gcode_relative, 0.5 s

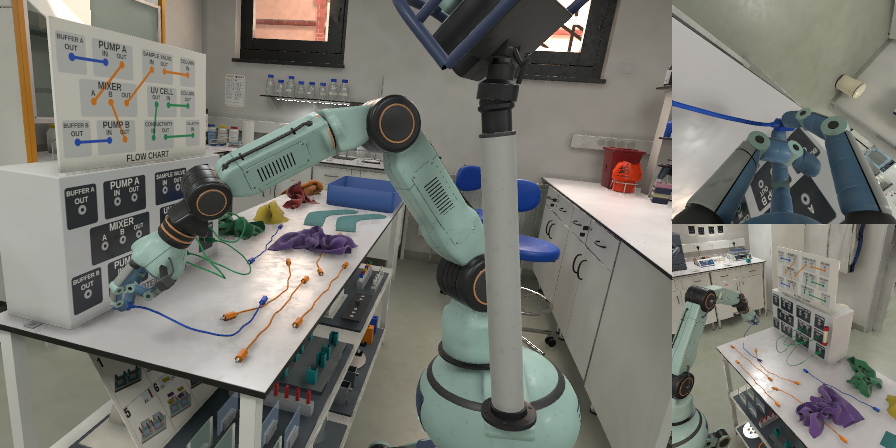R 551 344 92, 51 21 -83, 81 19 55, 18, tips 0 28 102, 11 0 142, -12 0 142. Base. Camera 10 928 455, 27 -93 -25, -95 -29 8

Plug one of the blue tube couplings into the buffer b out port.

G91 G1 X77.5 Y-44.7 Z-21.9 A-2.3 B-6.0 C-11.9 S3.7
